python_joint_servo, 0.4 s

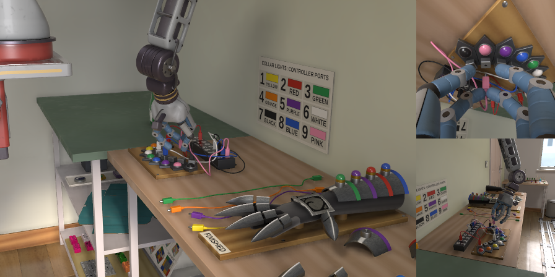R joints 1 65 135 -30 -44 -111, 540 81 84, 33 35 -88, -72 69 0, 26, tips 18 -21 146, 18 21 147, -18 8 144, -18 -8 144. Torso joints 599. Base. Camera 81 -1144 451, 39 88 -26, 92 -40 1
arm.servo_j([0.018, 1.132, 2.348, -0.531, -0.769, -1.933])
arm.gripper.move(0.026)
arm.move_thumb(0.018, -0.021, 0.146)
arm.move_index(0.018, 0.021, 0.147)
arm.move_middle(-0.018, 0.008, 0.144)
arm.move_ring(-0.018, -0.008, 0.144)
torso.move(0.599)
base.move(0.000, 0.000, 0.000)

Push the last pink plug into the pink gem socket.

arm.servo_j([0.014, 1.160, 2.329, -0.522, -0.786, -1.941])
arm.move_middle(-0.020, -0.001, 0.140)
arm.move_ring(-0.018, 0.002, 0.139)
